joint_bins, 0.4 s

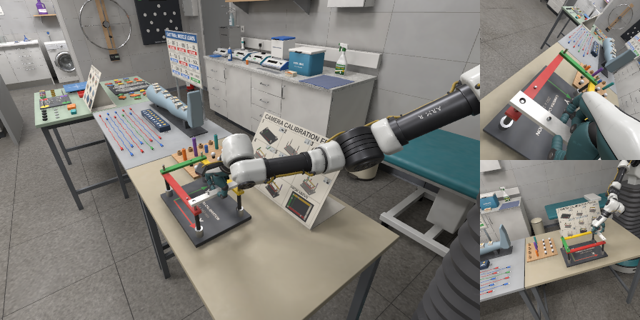R joints 28 40 56 0 -78 71, 432 -675 950, 0 1 -100, 2 -100 -1, 10, tips 18 29 107, 18 63 108, 7 45 63, -9 41 57, -21 38 54. Torso joints 449. Base. Camera 738 -91 1466, -48 -71 -52, -81 58 -4

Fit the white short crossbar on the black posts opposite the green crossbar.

130 126 121 125 134 129 0 128 128 128 128 128 128 128 128 128 128 128 128 128 128 128 128 128 128 128
